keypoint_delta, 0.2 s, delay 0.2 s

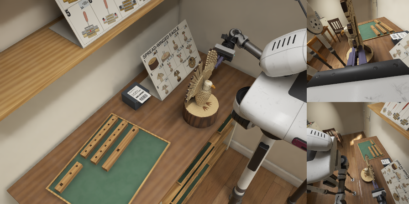R 308 1105 1139, -56 22 -80, -82 1 57, 6. Base. Camera 2209, -1 78 63, 100 1 0

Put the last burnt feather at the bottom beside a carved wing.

R496501493494501505504501498 B500500500
